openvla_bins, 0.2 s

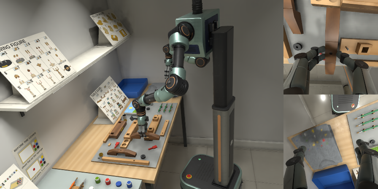R 259 -184 2087, 15 89 42, -56 43 -70, 126, tips 0 -75 146, 12 74 147, -12 74 147. L 20 260 1553, 15 89 42, 29 -45 85, 24, tips 0 22 145, 12 -20 146, -12 -20 146. Base. Camera 992, -15 -89 -42

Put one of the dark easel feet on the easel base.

128 128 128 128 128 128 255 128 128 128 128 128 128 128 128 128 138 115 153 128 128 128 19 128 128 128 128 128 128 128 128 128 128 128 128
